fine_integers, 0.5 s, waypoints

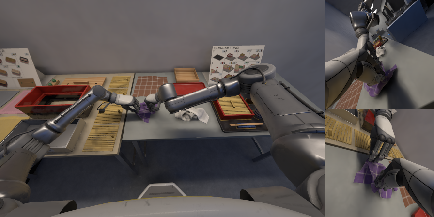R 600 41 881, 4 -3 -100, 62 79 0, 0, tips 18 49 135, 27 55 136, 6 49 133, -11 51 131. L 592 143 885, 8 -34 -94, 3 94 -34, 0, tips 18 -45 134, 24 -57 135, 7 -57 136, -11 -51 132. Base. Head -3 50. Camera 133 -3 1452, 64 -3 -77, -5 -100 0
59956,4119,88125,10056,29226,-227,0,1823,4923,13500,2700,5532,13607,564,4912,13260,-1139,5118,13149,59222,14297,88525,205,30115,-5283,0,1773,-4538,13363,2419,-5745,13534,705,-5686,13648,-1133,-5115,13157,0,0,0,-513,8730

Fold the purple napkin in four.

59745,3815,88522,9360,29473,-253,0,2251,8170,11854,1978,3469,12687,546,4550,13075,-1140,5141,13147,59219,14323,88707,224,30178,-4902,0,2070,-7419,11962,2120,-3960,12738,533,-4579,13055,-1134,-5111,13158,0,-6,-2,-497,8729
